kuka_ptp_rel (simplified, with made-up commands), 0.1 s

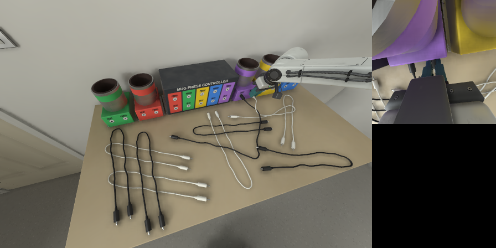R joints 63 93 -115 85 87 -48 25, 924 -302 52, 33 0 -95, 1 -100 0, 12. Torso joints 437. Base. Head -14 54. Camera 513 177 498, 56 -14 -81, -25 -97 0

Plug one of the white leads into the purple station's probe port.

PTP_REL {A1 0.07, A2 0.02, A3 -0.02, A4 0.13, A5 -0.07, A6 0.02, A7 0.09}
GRIP(22.5)
